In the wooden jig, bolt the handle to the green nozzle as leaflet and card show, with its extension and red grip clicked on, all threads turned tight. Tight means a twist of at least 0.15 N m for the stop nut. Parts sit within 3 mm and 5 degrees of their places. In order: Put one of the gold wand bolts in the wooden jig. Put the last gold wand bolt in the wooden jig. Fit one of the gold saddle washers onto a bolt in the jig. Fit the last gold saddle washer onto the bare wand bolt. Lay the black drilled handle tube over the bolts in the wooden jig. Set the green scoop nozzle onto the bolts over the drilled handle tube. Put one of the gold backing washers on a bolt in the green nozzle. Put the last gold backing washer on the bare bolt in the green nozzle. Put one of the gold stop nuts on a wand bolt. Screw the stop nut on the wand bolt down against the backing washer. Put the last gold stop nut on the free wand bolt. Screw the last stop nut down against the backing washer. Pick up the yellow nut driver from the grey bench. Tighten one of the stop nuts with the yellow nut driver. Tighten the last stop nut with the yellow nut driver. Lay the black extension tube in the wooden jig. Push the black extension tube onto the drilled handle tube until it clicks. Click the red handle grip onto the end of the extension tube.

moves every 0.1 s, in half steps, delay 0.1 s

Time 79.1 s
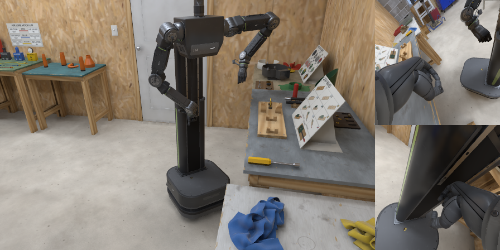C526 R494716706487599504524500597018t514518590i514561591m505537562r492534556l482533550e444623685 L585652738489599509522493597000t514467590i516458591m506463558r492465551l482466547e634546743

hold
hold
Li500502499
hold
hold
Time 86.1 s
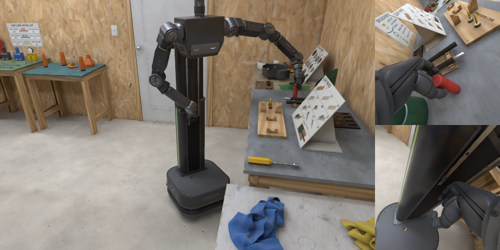C526 R494716706487599504524500597018t514518590i514561591m505537562r492534556l482533550e443623685 L685654720500600500498500600029t513484605i520443606m505443605r492467556l482467550e630563751

Lt500494500i500506500m500505500
Lt500496499i500502499m500501499
Lt501489497i499505498m500504498r500500498l500500499
L496498501t502482495i499507497m500507497l501500498
Lt502480495i499509497m500508497r500500497
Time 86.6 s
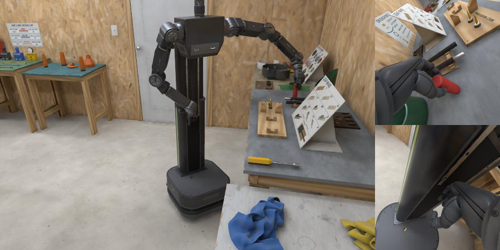C526 R494716706487599504524500597018t514518590i514561591m505537562r492534556l482533550e443623685 L685654720500600500498500600024t513482605i520445605m505445605r492467555l482467549e630564751

Li499511497m500509497l501500498
Lr500500498l501500498
Lm499509496r500500498l500500498
Lr500500498l500500498
hold
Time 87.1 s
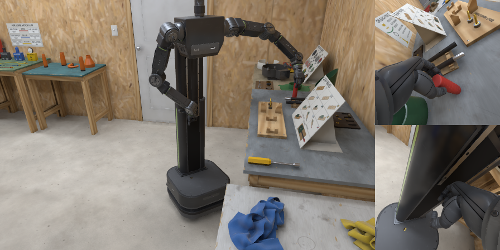C526 R494716706487599504524500597018t514518590i514561591m505537562r492534556l482533550e443623685 L685654720500600500498500600022t513481605i521446605m505446605r492467551l483467546e630563751

Lt502481495m500508497r500500498l500500498
hold
hold
Lr499499498l500499499
L496496499
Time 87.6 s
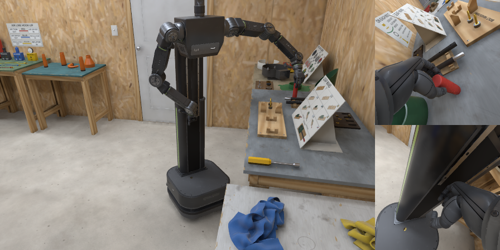C526 R494716706487599504524500597018t514518590i514561591m505537562r492534556l482533550e443623685 L685654720500600500498500600022t513481605i521446605m505446605r492467549l482467544e630563751

L494494498
hold
L496496499
hold
hold
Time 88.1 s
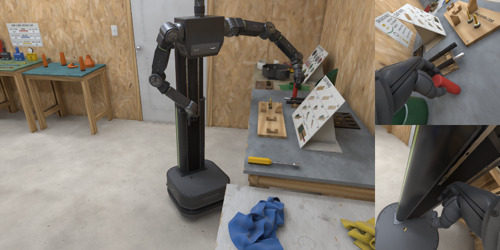C526 R494716706487599504524500597018t514518590i514561591m505537562r492534556l482533550e443623685 L684653720500600500498500600022t513481605i521446605m505446605r491466548l482466543e631562751

hold
hold
Le505492489
hold
Le506488485
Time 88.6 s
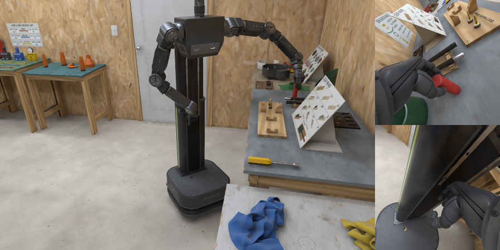C526 R494716706487599504524500597018t514518590i514561591m505537562r492534556l482533550e443623685 L684653720500600500498500600022t513481605i521446605m505446605r491466548l482466543e631562750

Lt503481495i497510497r500499499l500499499
hold
Le502496492
hold
hold
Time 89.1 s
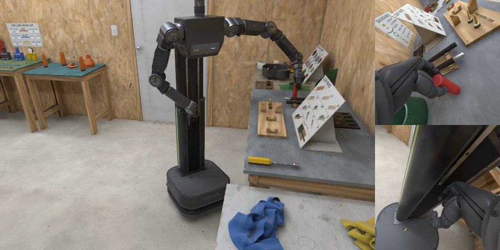C526 R494716706487599504524500597018t514518590i514561591m505537562r492534556l482533550e443623685 L684653720500600500498500600023t514481605i519446606m505446605r491465547l482465543e632560748

hold
hold
R481494486501506498500 L496480501e504478495
R462488472499512498500e483490495 L494460500t501481495r500499500e502458499
R437482457499520498500e434470489 L484436499507504506500e501436504
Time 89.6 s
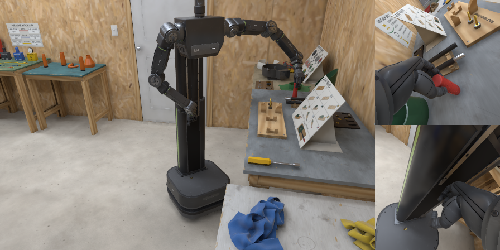C526 R493715705487599504526500597018t514518590i514561591m505537562r492534556l482533550e442623685 L684652720500600500498500600023t514481605i519446606m505446605r491465547l482465543e632559748

R420480446499526496500 L468422497510508515500
R402476434497530495500 L448414501518512524500
R394474428497534495500 L431418501522516531500
R389472424497536495500 L418432495524520534500
R389472422497536495500 L409446492523522536500
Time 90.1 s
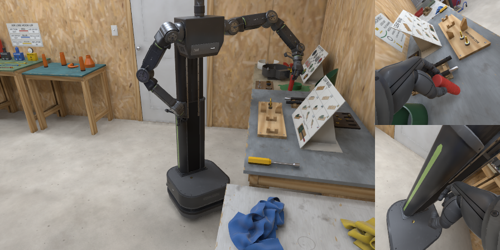C526 R475710692491599505545500589018t514518590i514561591m505537562r492534556l482533550e425615682 L675637720487599510506490599023t513481605i519446606m505446605r492464547l482465543e632543748

R390470420495536494500 L399462489521524535500t500481495
R388470420495536494500 L391476489519528535500
R387472422495536494500 L384490489519530535500
R385472421495536494500 L380500490517532534500
R387472422495536496500e459444490 L374508491513534533500
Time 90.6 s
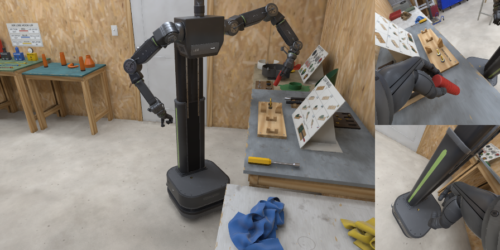C526 R451704676496600504567500574018t514518590i514561591m505537562r492534556l482533550e408600676 L653630719468590529528480594023t512481605i519446606m505446605r492464547l482465543e631533746

R387472422495536496500 L371512492510536530500
R387472424495536496500 L369518491508536529500
R389472424495536496500 L367522491506538529500
R398476429494534498500 L367526493503538526500
R411480439496530499500 L367528493498540522500
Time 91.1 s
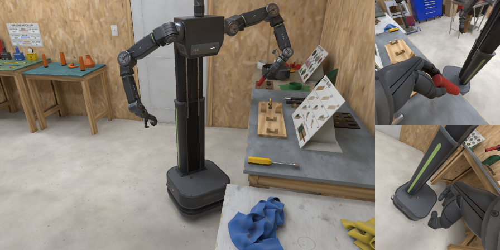C526 R428698659500600502585499553018t514518590i514561591m505537562r492534556l482533550e401589675 L625634718460580545556482581023t512481605i519446606m505446605r492464547l482465543e632533744

R441488460496520499500 L367532493494540521500
L367534493493540519500
L367538491489540516500
L369542491486538513500
L371546492484538512500
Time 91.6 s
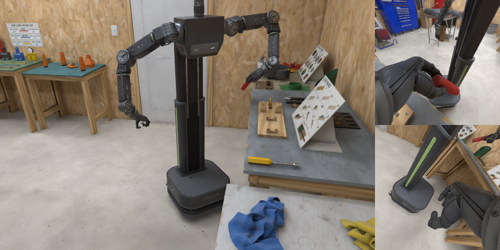C526 R418696652500600500590500544018t514518590i514561591m505537562r492534556l482533550e400588674 L597641717464576553579495561023t512481605i519446606m505446605r492464547l482465543e634544744

L373548492483536510500
L376552491481536507500
L378556490478534504500
L380560490476532503500
L380562490474532503500
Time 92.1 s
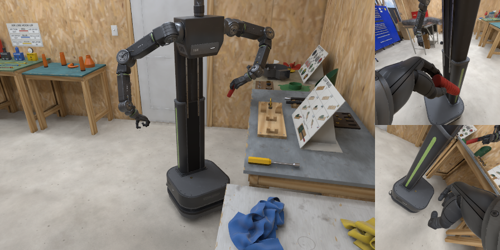C526 R418696652500600500590500544018t514518590i514561591m505537562r492534556l482533550e400588674 L570653715473581552592506537023t512481605i519446606m505446605r492464547l482465543e630570749

L382566489473532500500
L384568489471532498500
L388572491470530497500
L390576491470528497500
L392578492468526495500
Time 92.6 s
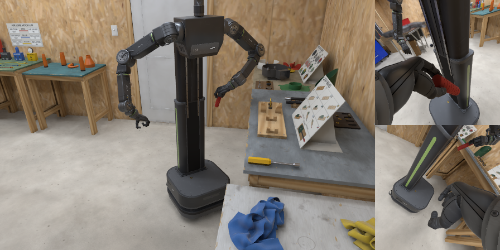C526 R418696652500600500590500544018t514518590i514561591m505537562r492534556l482533550e400588674 L546668713484591539598512513023t512481605i519446606m505446605r492464547l482465543e616596749

L393578490468526495500
L395578490468526495500e420572475
L394578492466526494500e418564472
L396580493467524492500e416558474
L396580493467522492500e409550476
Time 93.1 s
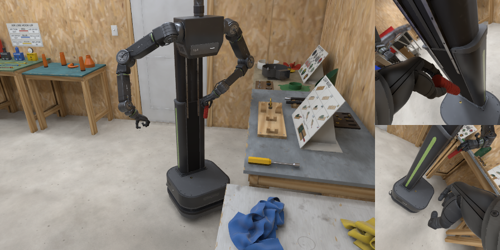C526 R418696652500600500590500544018t514518590i514561591m505537562r492534556l482533550e400588674 L523686710494598520599508491023t512481605i519446606m505446605r492464547l482465543e598614744

L400576492469522491500t503481495i499511496
L410568493471520492500
L441546495481514494500
L471522498
hold
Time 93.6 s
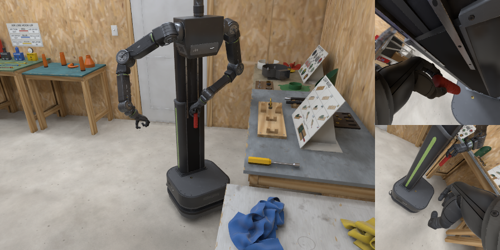C526 R418696652500600500590500544018t514518590i514561591m505537562r492534556l482533550e400588674 L504701708501600501597500476022t513481605i520446605m505446605r492464547l482465543e579623739

hold
hold
hold
hold
hold
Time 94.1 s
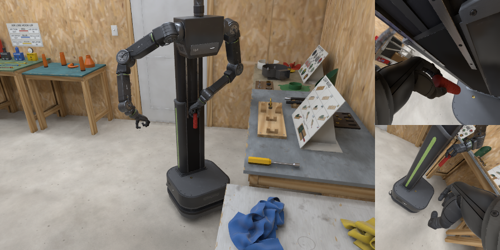C526 R418696652500600500590500544018t514518590i514561591m505537562r492534556l482533550e400588674 L504701708500600500597500476022t513481605i520446605m505446605r492464547l482465543e578623739

R504498501 L506502502
hold
hold
hold
hold
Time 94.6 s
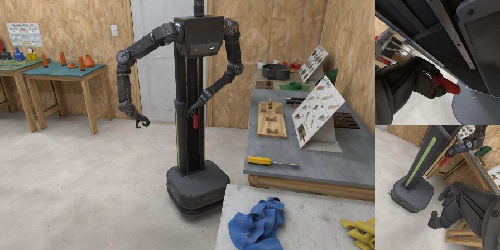C526 R418696653500600500590500544018t514518590i514561591m505537562r492534556l482533550e400588674 L504701709500600500597500476022t513481605i520446605m505446605r492464547l482465543e578623739

hold
B498498500
B492491500
B484481500
B476470500
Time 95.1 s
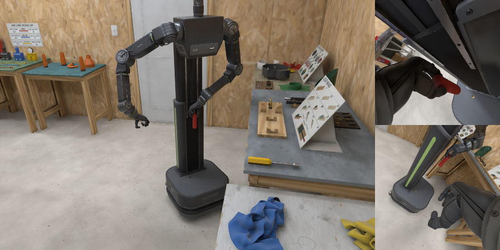C526 R416695653500600500590500544018t514518590i514561591m505537562r492534556l482533550e398588675 L502701709500600500597500476022t513481605i520446605m505446605r492464547l482465543e576623740

B468462500
B463456500
B461453501
L502500501 B461453501
B463455500
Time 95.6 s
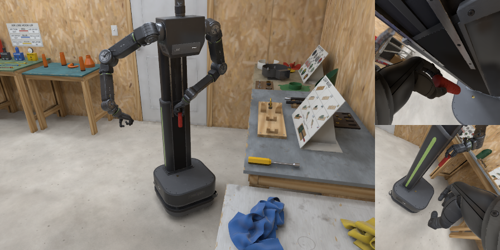C526 R387696660501600500590500544018t514518590i514561591m505537562r492534556l482533550e372588681 L473701716501600500597499476022t513481605i520446605m505446605r492464547l482465543e550623746

B467460500
B473468500
B481478500
B490488500
hold
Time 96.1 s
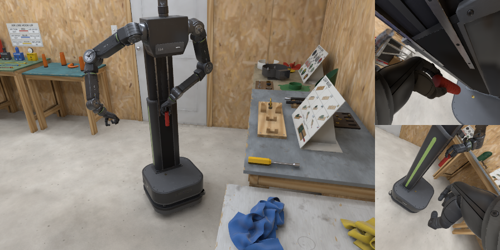C526 R365696666501600499590499544018t514518590i514561591m505537562r492534556l482533550e348587687 L450701722501600500597499476022t513481605i520446605m505446605r492464547l482465543e526623752

hold
R504498499
hold
hold
hold
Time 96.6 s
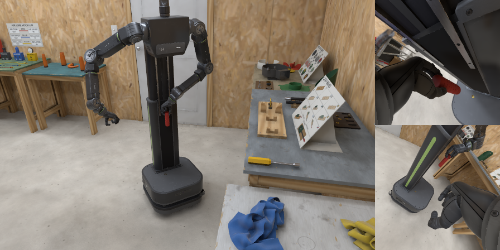C526 R365696666500600500590500544018t514518590i514561591m505537562r492534556l482533550e346588688 L451701722500600500597500476022t513481605i520446605m505446605r492464547l482465543e525623752

hold
hold
hold
hold
hold
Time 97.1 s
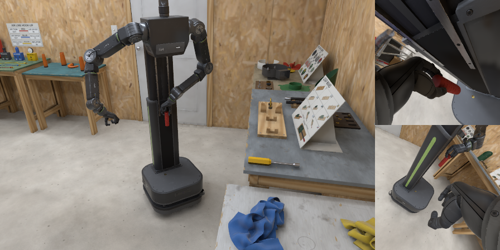C526 R365696666500600500590500544018t514518590i514561591m505537562r492534556l482533550e346588688 L451701722500600500597500476022t513481605i520446605m505446605r492464547l482465543e525623752

hold
R502500501 L502502501
R502506501e500506500 L502506501e500506500
R502512501e500514500 L502514501e500514500
R502522501e500522500 L502522501e500524500
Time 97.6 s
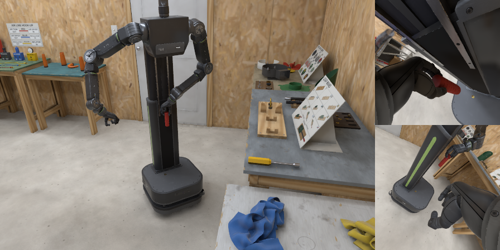C526 R365696666500600500590500544018t514518590i514561591m505537562r492534556l482533550e347588688 L451702722500600500597500476022t513481605i520446605m505446605r492464547l482465543e525623752

R502528501e500530500 L502530501e500532500
R502536501e500538500 L502536501e500540500
R502544501e500546500 L502544501e500546500
R502552501e502554501 L502552499e500550500
R502560501e504560499 L502560499e497554497
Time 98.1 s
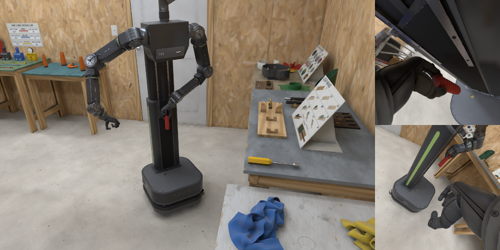C526 R365704666500600500590500544018t514518590i514561591m505537562r492534556l482533550e347595688 L451710722500600500597500476022t513481605i520446605m505446605r492464547l482465543e525630752

R502564501e507564498 L502564499e495554496
R502558501e504558499 L502558501e497552497
R502550499e502552501 L502552501e500550500
R502548501e500548500 L502548501e502550501
R502548501e500550500 L502550501e500552500
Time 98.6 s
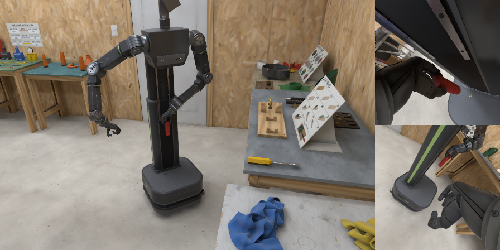C526 R365717666500600500590500544018t514518590i514561591m505537562r492534556l482533550e347607687 L451722722500600500597500476022t513481605i520446605m505446605r492464547l482465543e524641752

R500550500e500552500 L502552501e500552500
R501548498e498550499 L502550501e500552500
R500550500e500552500 L500550500e500552500
R502550501e498550499 L502548501e500552500
R502552501e500552500 L502552501e500552500
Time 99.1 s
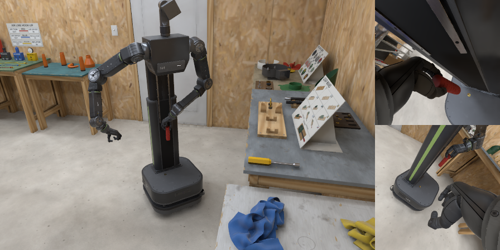C526 R365728666500600500590500544018t514518590i514561591m505537562r492534556l482533550e347618687 L451733722500600500597500476022t513481605i520446605m505446605r492464547l482465543e524652752

R502550501e500552500 L502552501e500552500
R502550499e500552500 L500550500e500552500
R502552501e500554500 L500552500e498552499
R502552501e500552500 L502552499e500552500
R502550501e500552500 L502552499e500552500
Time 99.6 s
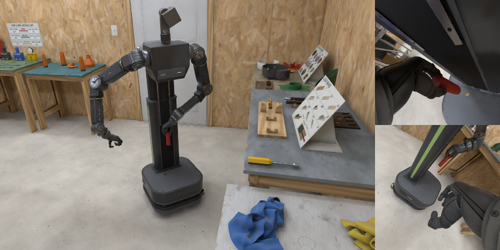C526 R365739666500600500590500544018t514518590i514561591m505537562r492534556l482533550e347630687 L451744722500600500597500476022t513481605i520446605m505446605r492464547l482465543e524664752

R500548500e500550500 L502550501e500552500
R500548500e500550500 L502550501e500552500
R500550500e500550500 L502550501e499552502
R502554501e500554500 L502552501e500552500
R502552501e500554500 L500552500e500552500
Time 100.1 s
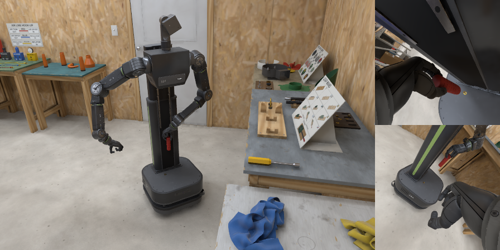C526 R365750666500600500590500544018t514518590i514561591m505537562r492534556l482533550e347640687 L451756722500600500597500476022t513481605i520446605m505446605r492464547l482465543e524675752

R502550501e500552500 L500550500e500552500
R502548501e498550499 L500550500e500552500
R502550499e500552500 L502552501e500552500
R502550499e500552500 L502550501e500552500
R500552500e500552500 L502552501e500552500
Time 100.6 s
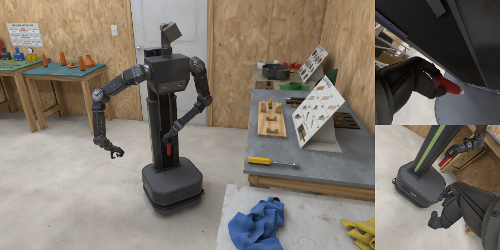C526 R365761666500600500590500544018t514518590i514561591m505537562r492534556l482533550e347652687 L451767722500600500597500476022t513481605i520446605m505446605r492464547l482465543e524686752

R500552500e500552500 L500552500e500552500
R500552500e500554500 L500554500e500552500
R502552501e500552500 L500552500e500552500
R502550501e500552500 L502550501e500552500
R502550501e500552500 L502550501e500552500
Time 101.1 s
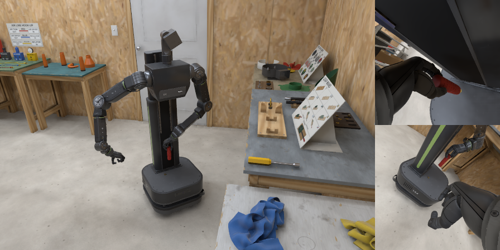C526 R365773666500600500590500544018t514518590i514561591m505537562r492534556l482533550e347663687 L451778722500600500597500476022t513481605i520446605m505446605r492464547l482465543e524697752

R500550500e500552500 L502552501e500552500
R500550500e500552500 L500552500e500552500
R500552500e500552500 L501552498e500552500
R502550501e500552500 L501550498e500552500
R502552501e500552500 L502552501e500552500
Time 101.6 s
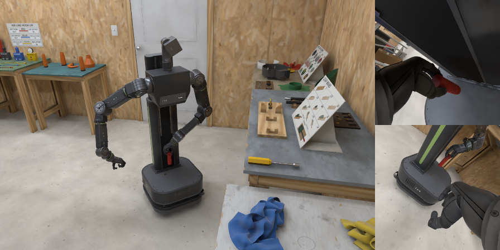C526 R365784666500600500590500544018t514518590i514561591m505537562r492534556l482533550e347674687 L451789722500600500597500476022t513481605i520446605m505446605r492464547l482465543e524708752

R502548501e498550499 L502550501e501552502
R500544500e496546501 L502546501e503552503
R500538500e494540500 L500538500e505550506
R502530499e496532501 L500530500e503540503
R502522501e498524499 L500522500e501526502
